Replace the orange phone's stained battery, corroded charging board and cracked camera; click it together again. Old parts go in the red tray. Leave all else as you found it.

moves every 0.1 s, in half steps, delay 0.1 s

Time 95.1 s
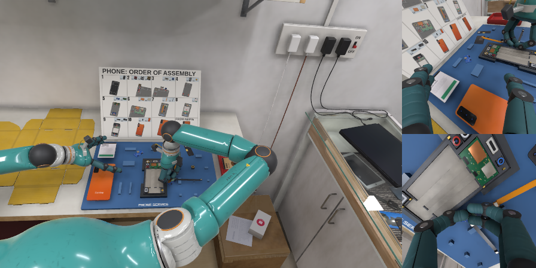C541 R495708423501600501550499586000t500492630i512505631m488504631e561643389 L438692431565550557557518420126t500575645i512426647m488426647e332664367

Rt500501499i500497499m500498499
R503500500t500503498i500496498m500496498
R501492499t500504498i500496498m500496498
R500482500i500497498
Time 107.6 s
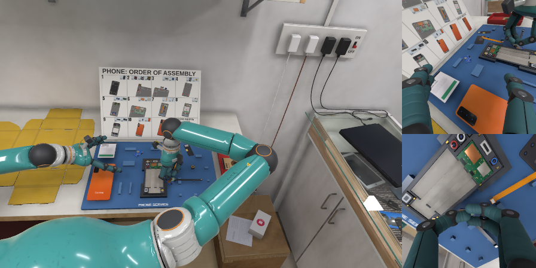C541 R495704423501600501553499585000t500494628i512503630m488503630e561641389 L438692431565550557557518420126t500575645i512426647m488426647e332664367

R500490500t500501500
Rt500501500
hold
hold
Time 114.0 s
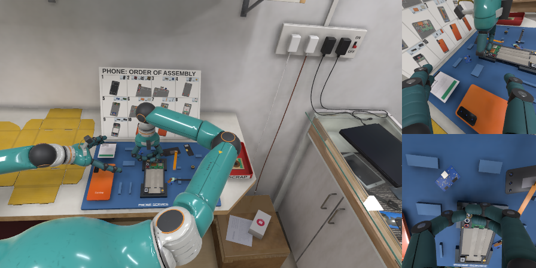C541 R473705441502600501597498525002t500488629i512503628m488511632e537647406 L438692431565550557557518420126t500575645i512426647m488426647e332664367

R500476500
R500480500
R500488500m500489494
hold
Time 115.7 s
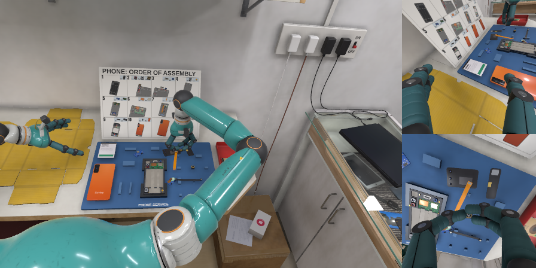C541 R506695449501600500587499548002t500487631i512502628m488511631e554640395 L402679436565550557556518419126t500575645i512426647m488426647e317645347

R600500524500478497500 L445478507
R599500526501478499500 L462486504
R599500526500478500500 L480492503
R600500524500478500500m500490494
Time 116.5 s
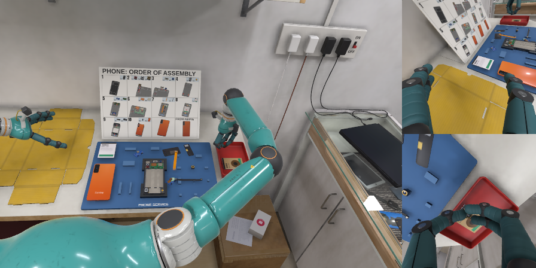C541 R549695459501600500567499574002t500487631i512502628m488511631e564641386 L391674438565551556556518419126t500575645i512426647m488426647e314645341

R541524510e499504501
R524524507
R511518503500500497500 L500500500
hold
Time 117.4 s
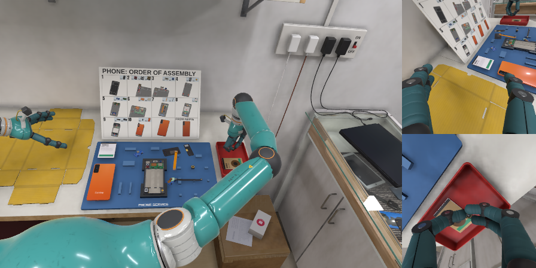C541 R557700461501600500563499577002t500487631i512502628m488511631e563643387 L391674438565551556556518419126t500575645i512426647m488426647e314645341

R497528500t500504497i500502501m500493496
R497526500501500501500
R499526499t500504498
R500522497m500494497
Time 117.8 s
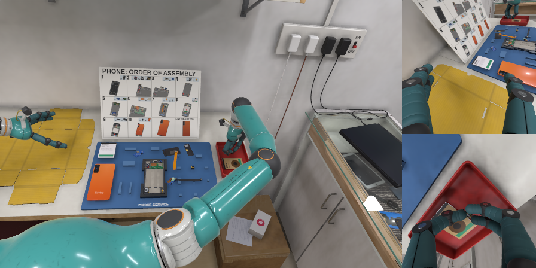C541 R557706461501600500563499577003t500487631i512503629m488510631e564645387 L391674438565551556556518419126t500575645i512426647m488426647e314645341

R499516499t500503498i500501500
R500512500
R500510500
R500506500t500503498m500496498
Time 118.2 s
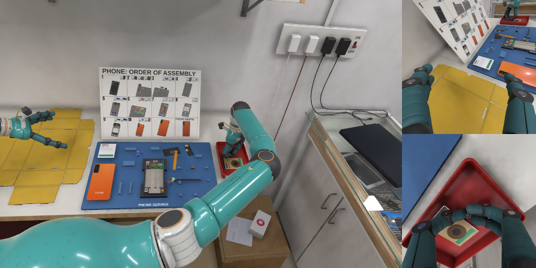C541 R556710461501600501563499577003t500487631i512504629m488510630e564646387 L391674438565551556556518419126t500575645i512426647m488426647e314645341

R500506500t500501499m500499499
Rt500499500m500501500
Rt500497501i500502500m500502500
Rt500496501i500504500m500503500
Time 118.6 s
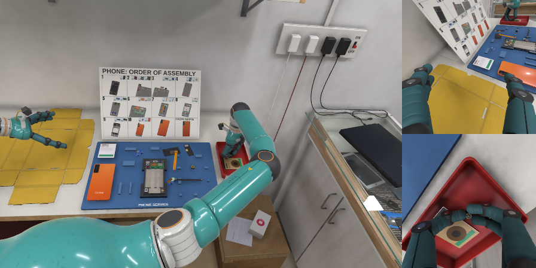C541 R556710461501600501563499577004t500487630i512504629m488511630e564646387 L391674438565551556556518419126t500575645i512426647m488426647e314645341

Rt500495501i500505500m500505500
Rt500492501i500511501m500506500
Rt500492500i500510501
hold
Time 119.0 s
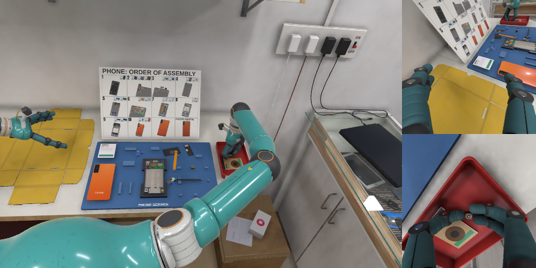C541 R556710461501600500563499577014t500482631i512510629m488515630e564646387 L391674438565551556556518419126t500575645i512426647m488426647e314645341

Rt500497499i500504501
Rt500499499
Rt500500499
hold
Rt500502500
hold
R500496500t500503501
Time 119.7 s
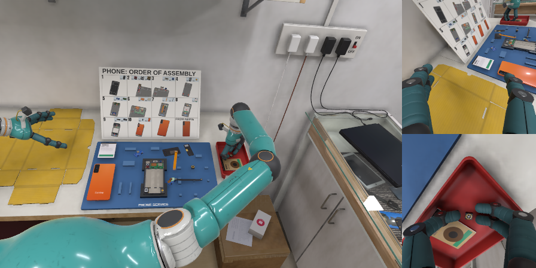C541 R556710461501600501563499577022t500479629i512518631m488518631e564646387 L391674438565551556556518419126t500575645i512426647m488426647e314645341

R500480500
R500462500t500504500i500498500m500498500
R493450496500502500500t500502499i500498499m500498499
R482448490500506500500t500502500i500498500m500498500
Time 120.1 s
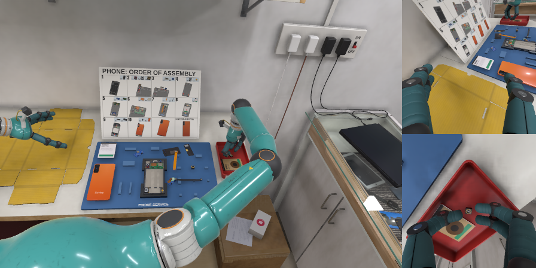C541 R556705461501600501563499577018t500482630i512517631m488517631e564645387 L391674438565551556556518419126t500575645i512426647m488426647e314645341

R458464477500520500500t500501499i500499499m500499499
R435482463500534500500t500501500i500499500m500499500
R421494455499542501500t500501499i500498499m500498499e510482484 Le500498500
R415498452499544501500t500499501i500501501m500501501e507484487
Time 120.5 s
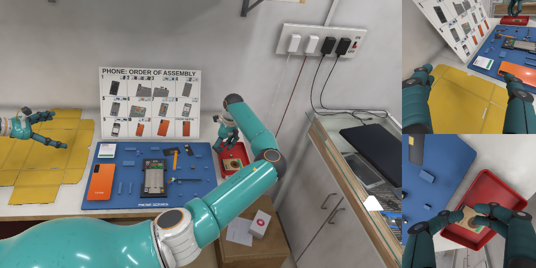C541 R545698455501600501577498564016t500483629i512516630m488516630e566641384 L391674438565551556556518419126t500575645i512426647m488426647e314645341

R412500452500544500500t500502500i500499500m500499500e503492494
R415500452499542501500t500500501i500500501m500500501e497496503
R424502457499538501500e496498504
R435506463499532501500e493502510
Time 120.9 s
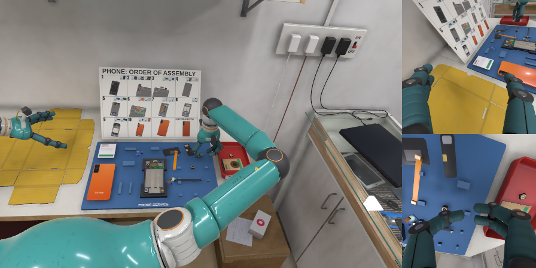C541 R527698444502600500593498537015t500484629i512515630m488515630e567638382 L391674438565551556556518419126t500575645i512426647m488426647e314644341

R452512472499520501500e493500507
R469514483e496504507
R484510493e497502503
R494504497e500500500
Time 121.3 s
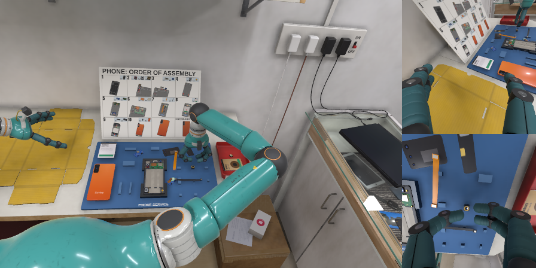C541 R517701439502600500597498525015t500483630i512515631m488515631e566639384 L391674438565551556556518419126t500575645i512426647m488426647e314645341

Re501500499
hold
hold
hold
R500512500
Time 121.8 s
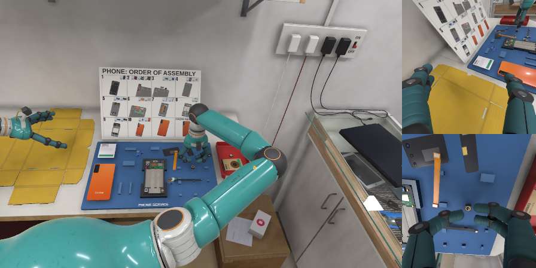C541 R517700439501600500597499525015t500483630i512515631m488515631e566639384 L391674438565551556556518419126t500575645i512426647m488426647e314645341

R501524499500502500500
R501526499
R501522499
R500518500
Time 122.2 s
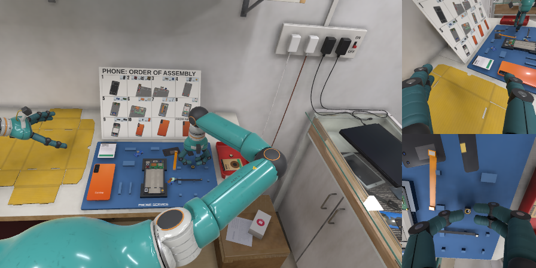C541 R517704439501600500597499524015t500483630i512515631m488515631e566640384 L391674438565551556556518419126t500575645i512426647m488426647e314645341

R500512500
hold
hold
Rt500504500i500496500m500496500
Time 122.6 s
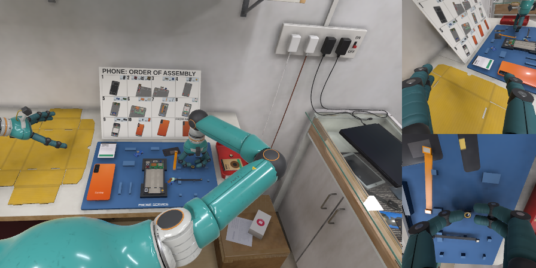C541 R517707439501600500597499524015t500483630i512515631m488515631e566641384 L391674438565551556556518419126t500575645i512426647m488426647e314645341

Rt500505500i500495500m500495500
Rt500505500i500495500m500495500
Rt500504500i500495500m500495500
Rt500499500i500495500m500499500
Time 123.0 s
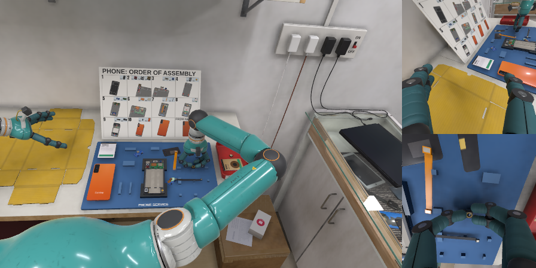C541 R517707439501600500597499524006t500488630i512510631m488512632e566641384 L391674438565551556556518419126t500575645i512426647m488426647e314645341

Ri500495500
Rt500502498i500499499m500497498
Rt500505498i500499499m500496498
Rt500506497i500499498m500494497
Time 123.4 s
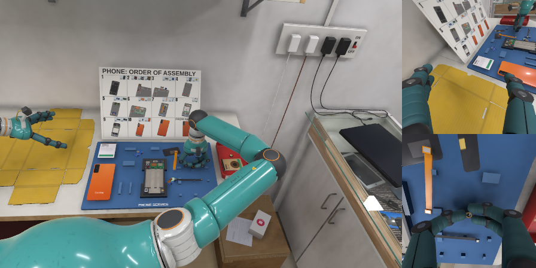C541 R517707439501600500597499524004t500487630i512506630m488511631e566641384 L391674438565551556556518419126t500575645i512426647m488426647e314645341

hold
Ri500498499
R500496500
R500490500
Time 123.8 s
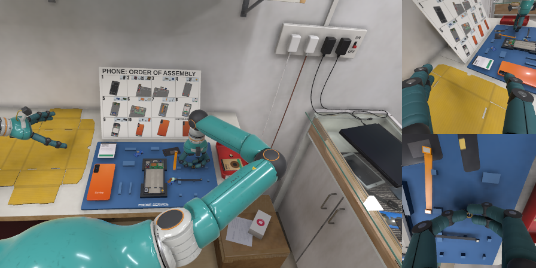C541 R517707439501600500597499524003t500488630i512505629m488512632e566641384 L391674438565551556556518419126t500575645i512426647m488426647e314645341

R500482500
R500476500
R500474500
R500476500
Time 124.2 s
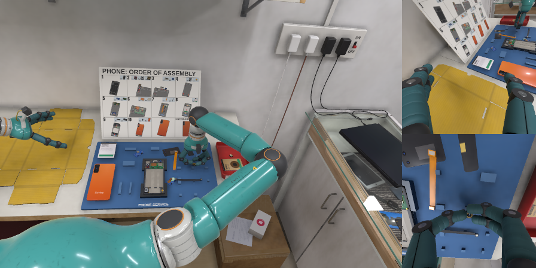C541 R517703439501600500597499524003t500488630i512504629m488512632e566640383 L391674438565551556556518419126t500575645i512426647m488426647e314645341

R500486500
hold
hold
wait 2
R490488501
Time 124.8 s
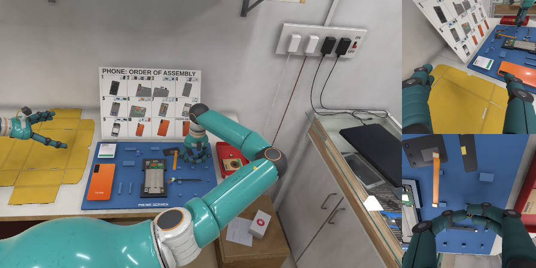C541 R517700439501600500597499524003t500488630i512504629m488512632e566639383 L391674438565551556556518419126t500575645i512426647m488426647e314645341

R475476503
R446482503
R418494503
R402500504
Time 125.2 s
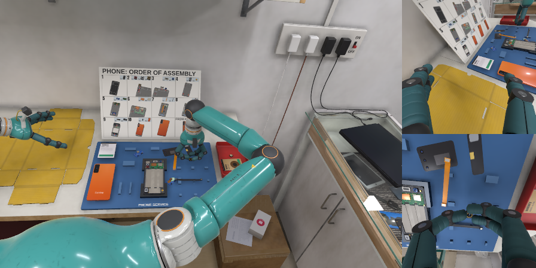C541 R509697439501600500597499524003t500488630i512504629m488512632e560640390 L391674438565551556556518419126t500575645i512426647m488426647e314645341

R398500505e440510554
R397500504e433506552
R401500503
R415506503
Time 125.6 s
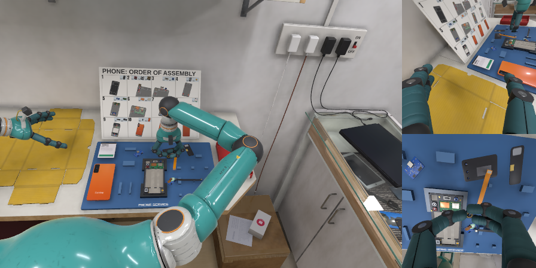C541 R486697440502600500597498524003t500488630i512504629m488512632e546642401 L391674438565551556556518419126t500575645i512426647m488426647e314644341

R432512503
R452520503
R470524501
R487518499
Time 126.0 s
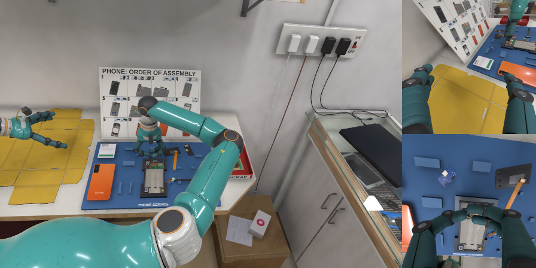C541 R474699441502600500597498524003t500488630i512504629m488512632e538645406 L391674438565551556556518419126t500575645i512426647m488426647e314644341

R497506500t500505498m500492496
hold
hold
hold
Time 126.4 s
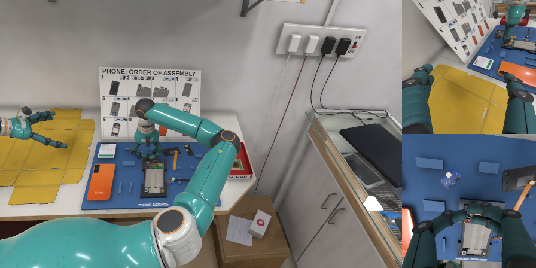C541 R472702441502600500597498524003t500488630i512504629m488512632e537646406 L391674438565551556556518419126t500575645i512426647m488426647e314644341

R500512500501498493500
R500524500504498487500t500504497i500501500m500493496
R500522500504500490500
R500514500501500496500
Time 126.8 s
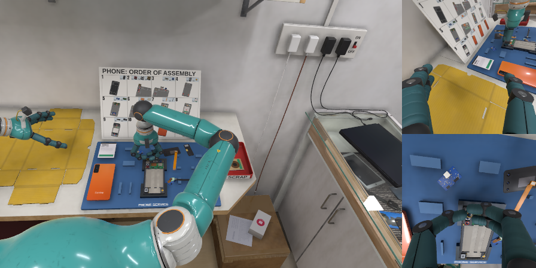C541 R472705441507600502597493525003t500488630i512505629m488512632e535647407 L391674438565551556556518419126t500575645i512426647m488426647e314644341

R501510499500500497500t500503498
R500508500m500495497
Rt500501499m500498499
Rt500499500i500501500m500501500
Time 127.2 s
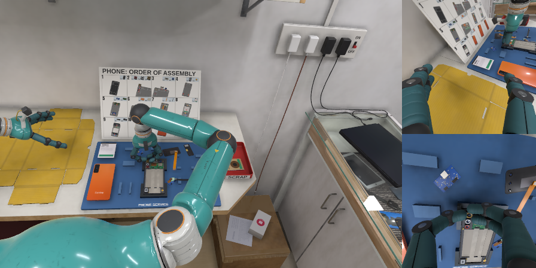C541 R472706441509600502596491525003t500488630i512505629m488512631e534647408 L391674438565551556556518419126t500575645i512426647m488426647e314644341

Rt500498500i500502500m500502500
Rt500496500i500504500m500504500
Rt500495500i500505500m500505500
Rt500494500i500508501
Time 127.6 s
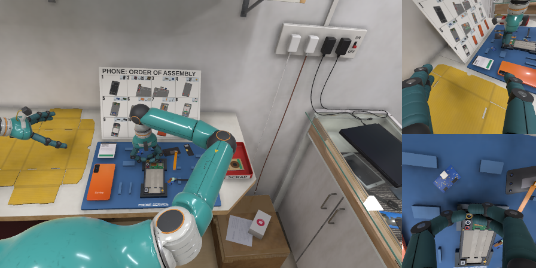C541 R472707441509600502596491525007t500486630i512507629m488514631e534648408 L391674438565551556556518419126t500575645i512426647m488426647e314645341

Rm500501499
Ri500505501
Rt500501500i500503501
hold
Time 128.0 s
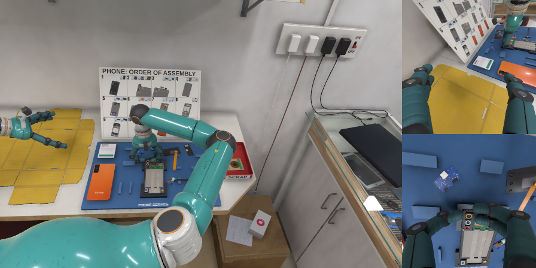C541 R472707441509600502596491525018t500481629i512515630m488516630e534648408 L391674438565551556556518419126t500575645i512426647m488426647e314644341

R500492500t500502500
R500486500
R500482500
R500480500
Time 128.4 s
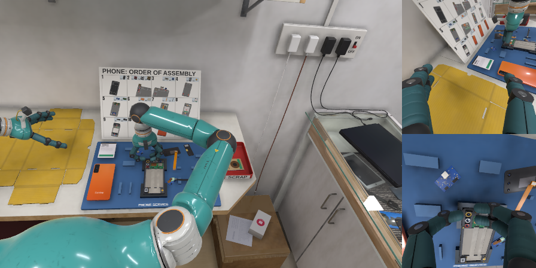C541 R472705441509600502596491525016t500483629i512516630m488516630e534647408 L391674438565551556556518419126t500575645i512426647m488426647e314644341

R500478500
R500480500
R500488500
hold
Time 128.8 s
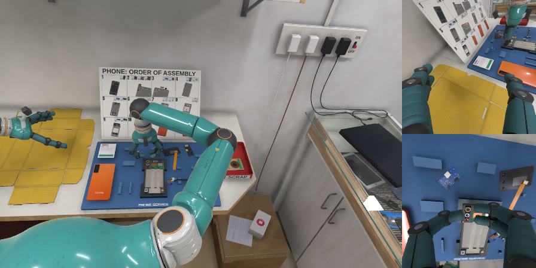C541 R472700441509600502596491525016t500483629i512516630m488516630e534645408 L391674438565551556556518419126t500575645i512426647m488426647e314644341

hold
R500500500
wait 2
R503498500497500508500m500499500
R506498500496500516500e525496489
hold
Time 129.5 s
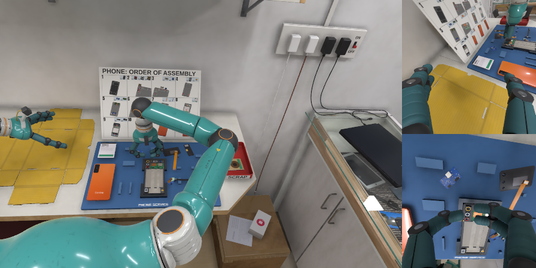C541 R473700441503600501597497525016t500483629i512516630m488516630e537645406 L391674438565551556556518419126t500575645i512426647m488426647e314644341

hold
hold
hold
hold
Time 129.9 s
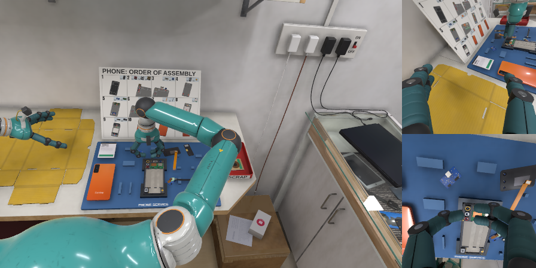C541 R473700441502600500597498525016t500483629i512516630m488515630e537644406 L391674438565551556556518419126t500575645i512426647m488426647e314644341

R500512500499500501500
R500524500
R500526500
R500522500
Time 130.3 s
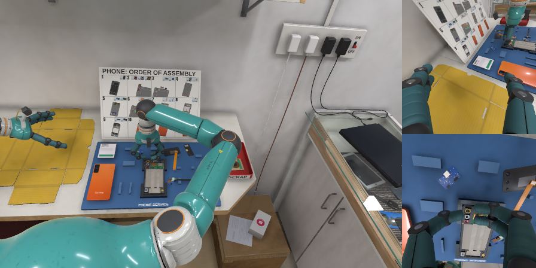C541 R473703441502600500597499525016t500483629i512516630m488515630e537646406 L391674438565551556556518419126t500575645i512426647m488426647e314644341

R500516500
R500512500
hold
hold
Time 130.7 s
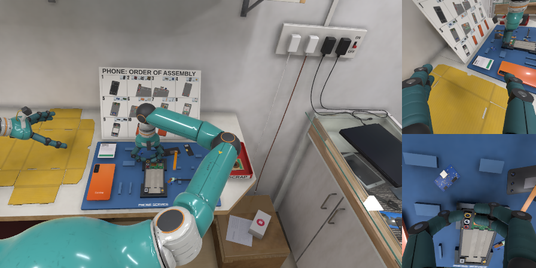C541 R473707441502600500597499525016t500483629i512516630m488515630e537648406 L391674438565551556556518419126t500575645i512426647m488426647e314644341

Rt500504500i500496500m500496500
Rt500505500i500495500m500495500
Ri500495500
Rt500499500i500495500m500495500
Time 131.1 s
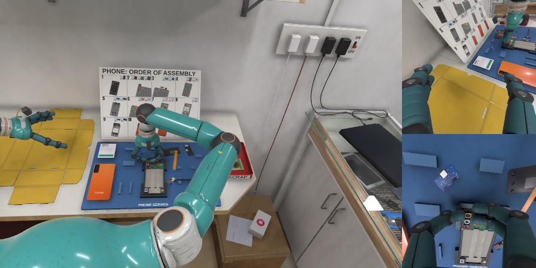C541 R472707441502600500597499525008t500486630i512512631m488511630e537648406 L391674438565551556556518419126t500575645i512426647m488426647e314644341

Ri500495500m500495500
Ri500495500m500501500
Ri500495500m500502500
Rt500503498i500499499m500498499
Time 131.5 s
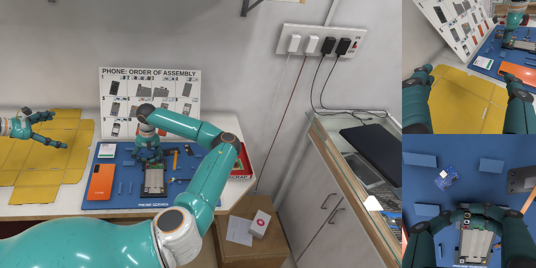C541 R473707441502600500597499525006t500485630i512507631m488509631e537648406 L391674438565551556556518419126t500575645i512426647m488426647e314644341

Rt500505498i500499499m500495499
Rt500504500i500499500m500497500
Rt500502499i500499500m500499499
Rt500504498i500498499m500497498
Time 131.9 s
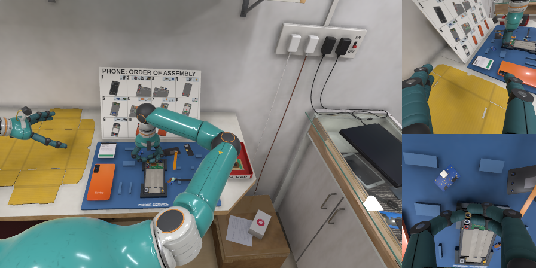C541 R472707441502600500597499525004t500486630i512505630m488510631e537648406 L391674438565551556556518419126t500575645i512426647m488426647e314644341

Rt500505497i500497498m500496497
hold
R500500500m500495497
R500496500i500499500
R500488500
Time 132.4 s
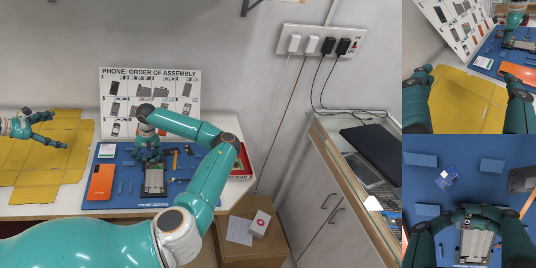C541 R472707441502600500597498525003t500486630i512502628m488510631e537648406 L391674438565551556556518419126t500575645i512426647m488426647e314644341

R500480500
R500476500
R500476500
R500478500
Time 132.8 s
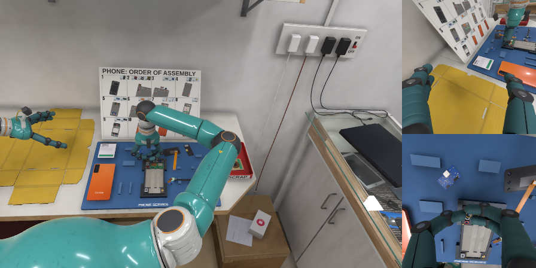C541 R472703441501600500597499525002t500487629i512502629m488511631e537646406 L391674438565551556556518419126t500575645i512426647m488426647e314644341

R500486500
hold
hold
hold
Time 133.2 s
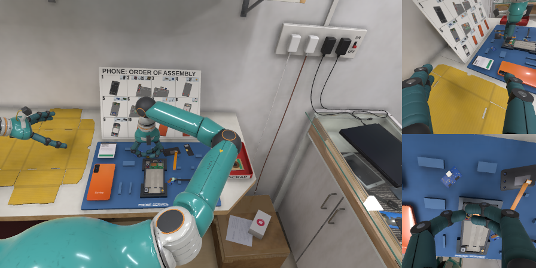C541 R472700441502600500597499525002t500487629i512502629m488511631e537645406 L391674438565551556556518419126t500575645i512426647m488426647e314644341

hold
R500506500
R499512501
R499510501
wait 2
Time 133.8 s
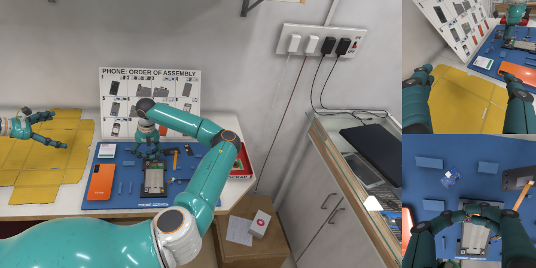C541 R472701441502600500597499525002t500487629i512502629m488511631e537646406 L391674438565551556556518419126t500575645i512426647m488426647e314644341

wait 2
R500512500504502493500
R500524500504502487500t500504498
R499522499503500489500
R500514500
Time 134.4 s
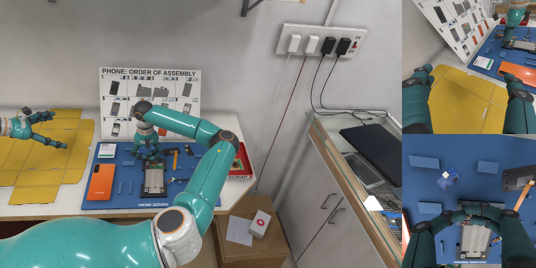C541 R472704441506600501597493524002t500487629i512502629m488511631e535646407 L391674438565551556556518419126t500575645i512426647m488426647e314644341

R500510500
R500508500t500503499m500496498
R500506500t500501499m500499499
Rt500499500i500501500m500501500
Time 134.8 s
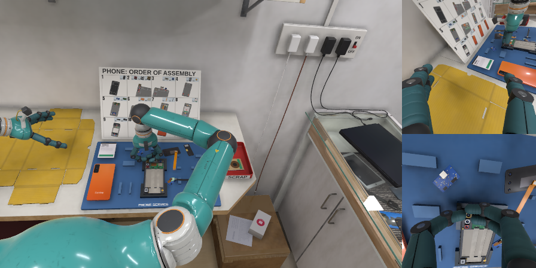C541 R472706441509600502597491524003t500486630i512502629m488510631e534647408 L391674438565551556556518419126t500575645i512426647m488426647e314644341

Rt500498499i500502500m500503500
Rt500496500i500504500m500504500
Rt500495500i500505500m500505500
Ri500511501m500506500
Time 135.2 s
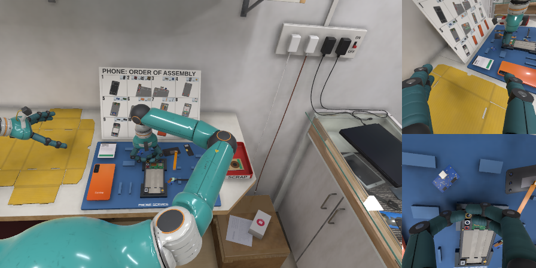C541 R472707441509600502597491524008t500484629i512504629m488513630e534648408 L391674438565551556556518419126t500575645i512426647m488426647e314644341

Ri500510501m500504500
Ri500508501m500502500
Ri500504501
Ri500502501
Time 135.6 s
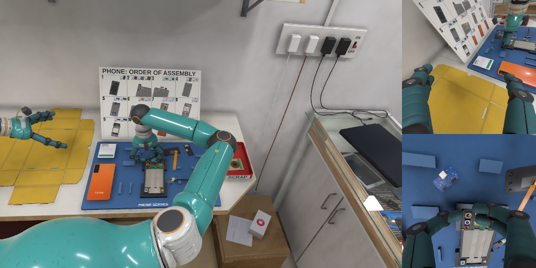C541 R472707441509600502597491524017t500481629i512514629m488517630e534648408 L391674438565551556556518419126t500575645i512426647m488426647e314644341

R500492500t500501500
R500486500t500502500
R500482500m500499500
R500480500
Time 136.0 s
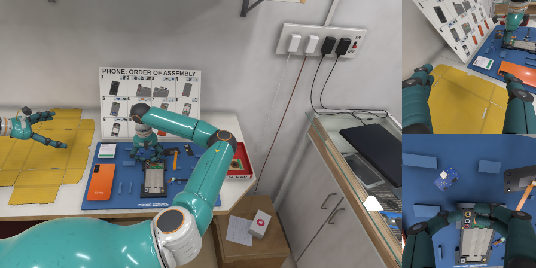C541 R472705441509600502597491524017t500482629i512516630m488517630e534646407 L391674438565551556556518419126t500575645i512426647m488426647e314644341

R500478500
R500480500
R500488500
hold
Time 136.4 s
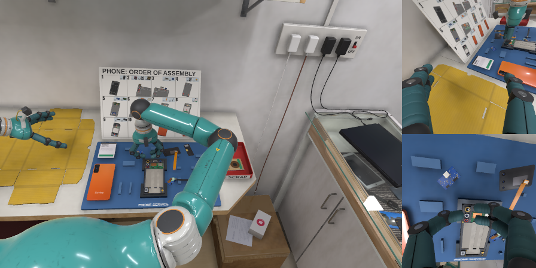C541 R472700441509600502597491524016t500483629i512516630m488516630e534645407 L391674438565551556556518419126t500575645i512426647m488426647e314644341

hold
hold
R500500500
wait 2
R486498517499478501500
R472496534497454506500t500503499i500498499m500498499e472500511
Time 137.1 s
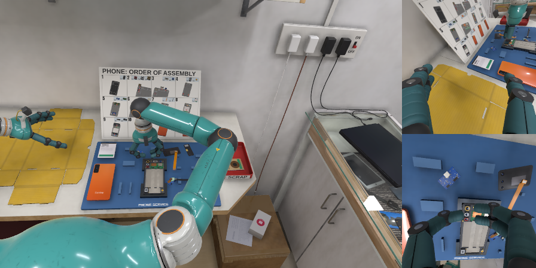C541 R472700442508600502596491526016t500483629i512516630m488516630e534645407 L391674438565551556556518419126t500575645i512426647m488426647e314644341

R462496544496436507500t500501500i500499500m500499500e465500513
R460500548494432508500t500502499i500498499m500498499e458506514
R466510539497456506500t500501501i500499501m500498501
R476518527500484503500t500501500i500499500m500499500
